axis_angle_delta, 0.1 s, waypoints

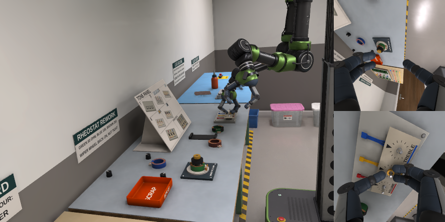R 443 35 29, 0 0 -100, -88 -47 0, 13, tips 0 -16 129, 12 14 131, -12 14 131. L 345 557 229, 31 39 -87, -94 24 -23, 56, tips 0 37 134, 12 -36 136, -12 -36 136. Base. Camera 227 1777 572, 32 -91 -28, -95 -30 -9

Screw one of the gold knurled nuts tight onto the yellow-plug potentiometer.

right position: 0.0 0.0 0.0; rotation: -0.67 0.20 -0.71 0.3; gripper: 0.5; thumb: 0.0 0.5 0.0; index: 0.0 -0.5 0.0; middle: 0.0 -0.5 0.0
left position: -0.1 -0.1 0.1; rotation: 0.81 -0.59 -0.01 0.2; gripper: 5.4; thumb: 0.0 -0.1 0.0; index: 0.0 0.0 0.0; middle: 0.0 0.0 0.0
base: 0.0 0.0 0.0
